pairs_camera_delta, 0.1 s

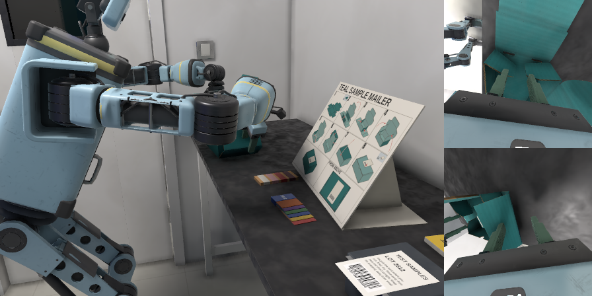R 88 -20 1162, -10 67 73, 28 73 -63, 55. L -11 -99 1426, 10 99 8, 96 -12 27, 41. Base. Camera 1235, -5 -95 -30

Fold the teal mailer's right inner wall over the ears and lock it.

R: position x=-2 y=-1 z=+11 rotation rx=+1.1 ry=-0.2 rz=+0.7 grip=+1 | L: position x=+0 y=+7 z=+4 rotation rx=+0.3 ry=-0.1 rz=+0.5 grip=+1 | base forward=+0 left=+0 turn_left=+0.0
